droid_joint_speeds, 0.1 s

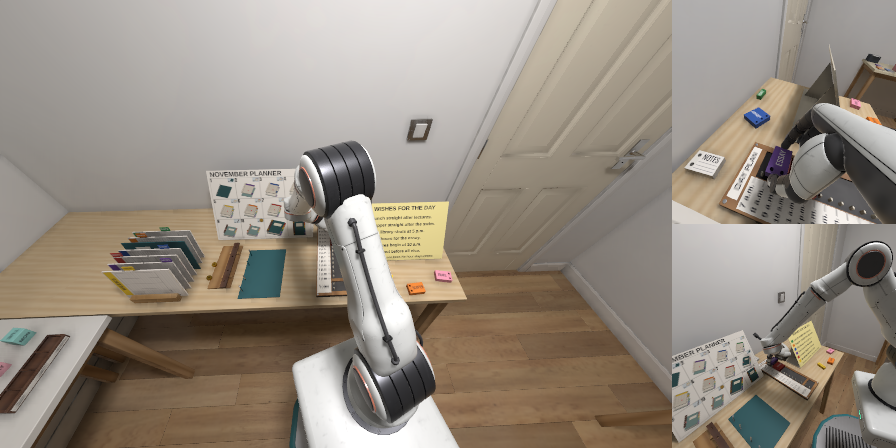R joints -5 33 108 -76 63 150, 647 -125 56, 39 -15 -91, -33 -94 1, 33, tips 21 29 176, 21 103 178, 9 64 89, -14 61 80, -31 59 73. Torso joints 475. Base. Camera 16 127 782, 64 -25 -73, -37 -93 0

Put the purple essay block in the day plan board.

[-0.01, 0.04, 0.01, -0.02, -0.02, 0.07, 0.86, -0.009, 0.010, -0.001, 0.001, -0.017, -0.001, 0.000, 0.000, 0.000, 0.000, 0.000, 0.000, 0.000, 0.000, 0.000, 0.000, 0.000, 0.000, 0.00]
